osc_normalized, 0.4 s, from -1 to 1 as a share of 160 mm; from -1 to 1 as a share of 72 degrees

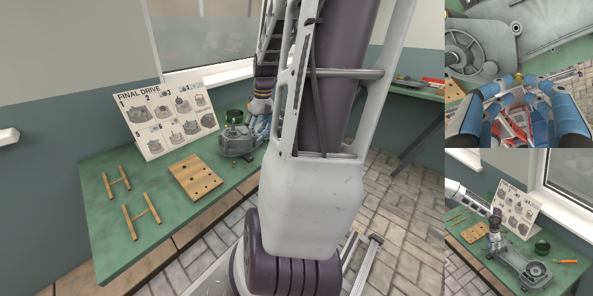R 619 -315 128, -9 3 -100, -34 -94 0, 18, tips 18 -17 146, 18 17 147, -18 16 147, -18 -17 146. Base. Head -39 40. Camera 303 136 490, 59 -48 -64, -63 -77 0

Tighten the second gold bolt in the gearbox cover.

[0.007, -0.087, 0.000, 0.002, 0.006, 0.670, 0.71, 0.000, 0.000, 0.000, 0.000, 0.000, 0.000, 0.000, 0.000, 0.000, 0.000, 0.000, 0.000, 0.000, 0.000, 0.000, 0.000, 0.000]
